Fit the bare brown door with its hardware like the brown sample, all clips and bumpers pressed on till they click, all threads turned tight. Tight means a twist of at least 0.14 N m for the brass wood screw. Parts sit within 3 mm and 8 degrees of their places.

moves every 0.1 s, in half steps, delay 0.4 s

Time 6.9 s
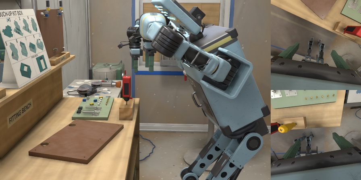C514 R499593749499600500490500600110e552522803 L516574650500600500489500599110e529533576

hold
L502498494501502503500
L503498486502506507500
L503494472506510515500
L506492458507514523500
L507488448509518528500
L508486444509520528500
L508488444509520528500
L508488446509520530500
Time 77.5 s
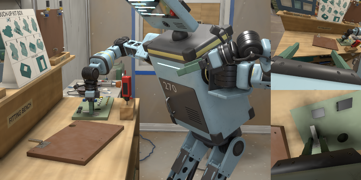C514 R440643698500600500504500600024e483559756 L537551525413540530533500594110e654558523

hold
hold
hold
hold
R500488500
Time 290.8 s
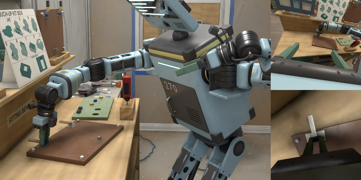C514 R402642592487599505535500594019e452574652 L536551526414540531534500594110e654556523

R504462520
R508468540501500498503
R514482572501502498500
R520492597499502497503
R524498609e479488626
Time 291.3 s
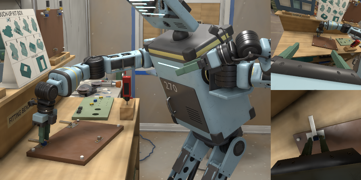C514 R402637592487599505535500594028e451571653 L536551526414540531534500594110e654556523

R524498611499502496500e491486621
R524500609499502496500e501490616
R524500609499502496505
R524500611
R522500611499500496503
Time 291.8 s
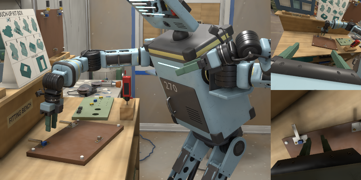C514 R407633613488599504535500594034e445566679 L536551526414540531534500594110e654556523

R523500609
R524500609499502496503
R524498609e546492596
R523498609
R523500609501502498500
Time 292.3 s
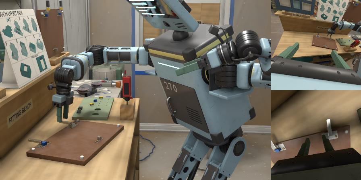C514 R413632643491600503537500593042e448565710 L536551526414540531534500594110e654556523

R523502609499502496500
R523504609499502496500
R523504607
R523504607499502497500
R523504609
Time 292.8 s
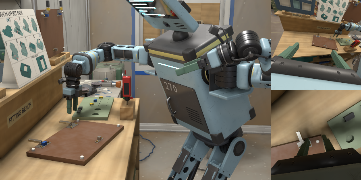C514 R420632673493600503538500593045e462564737 L536551526414540531534500594110e654557523

R523506609501502498500
R523506609501502496500
R521504608499502496500
R521504608e570504532
R523504609
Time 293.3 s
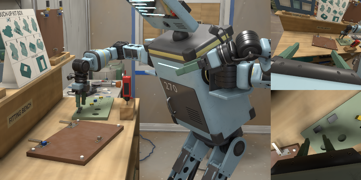C514 R427633703496600501539501592045e482565756 L536551526414540531534500594110e654557523

R523506607499502497500
R522506604
R520504597
R516502577501500498500e534504507
R511502554
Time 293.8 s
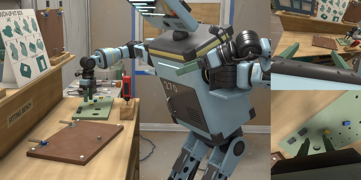C514 R433634733498600501540500592045e502565765 L536551526414540531534500594110e654556523

R506502534
R504500520
hold
R501500503
hold
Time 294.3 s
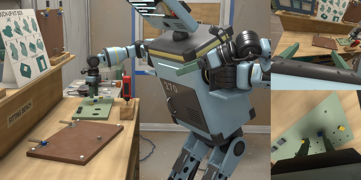C514 R438635756500600500541500591045e513565768 L536551526414540531534500594110e654557523

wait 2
R502512501498502499490
R504524501498504499486
R502528501
R500526500
R500520500
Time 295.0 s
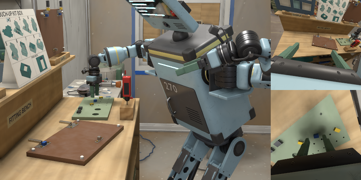C514 R439635759500600500541500591045e514565768 L536551526414540531534500594110e654557523

R500510500
R500504500
hold
hold
R500500500500500500470
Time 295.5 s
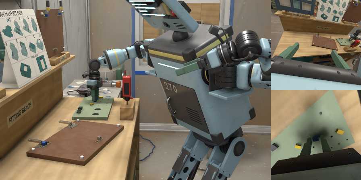C514 R439642759500600500543500590031e512565768 L536551526414540531534500594110e654557523

hold
hold
hold
hold
hold
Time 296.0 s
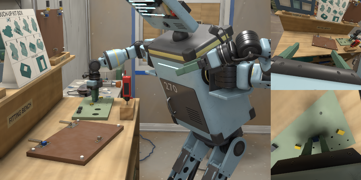C514 R439642759500600500542500591020e512565768 L536551526414540531534500594110e654557523

R500484500
R499468496
R496454473e502502501
R493450447501498498500e492500499
R488466422e474498496
R488490405500498500500e463500492
R488502397500496500500e454502487
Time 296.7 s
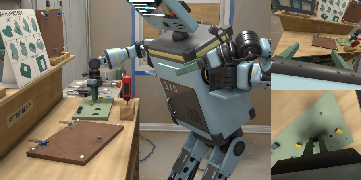C514 R439639759500600499543500590019e513564768 L536551526414540531534500594110e654557523

R486500396e446500484
R486500396500498500500e442502483
R484498396499498502500e438500477
R486502396500496500500
R486500398
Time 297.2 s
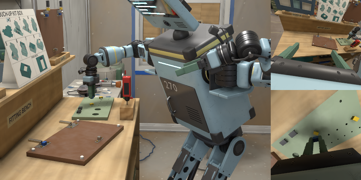C514 R436632737500600500541500591019e506564766 L536552526414540531534500594110e654556523

R486498398498498499500
R486500398498498499500
R486502396500498500500
R486502396500496500500
R486500396
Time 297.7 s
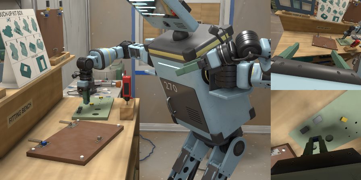C514 R432632708500600501538499592019e488564759 L536551526414540531534500594110e654556523

R486498398e434496432
R486500398500498500500e437494424
R486500398500496500500e442496421
R487508407
R489514420497498501500
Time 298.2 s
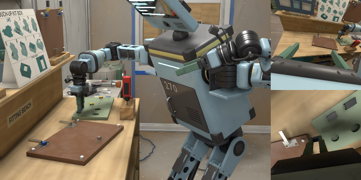C514 R428632680501600500536499593019e468565744 L536551526414540531534500594110e654556523

R492520449497498501500
R497528478
R500524494
R501514498
R500506500
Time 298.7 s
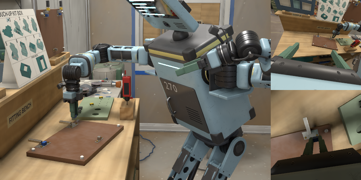C514 R424633654501600500534500594019e453565723 L536551526414540531534500594110e654556523

hold
hold
hold
hold
R500506500
